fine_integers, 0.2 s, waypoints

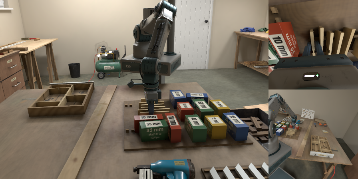R 619 258 38, 0 0 -100, -89 -45 0, 19. Base. Camera 1479 576 485, -86 -39 -34, -41 91 -3
61876,25755,3843,26744,-16445,8,1875,0,0,0

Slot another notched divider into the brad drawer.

61885,25764,3813,26748,-16441,13,0,0,2,-2
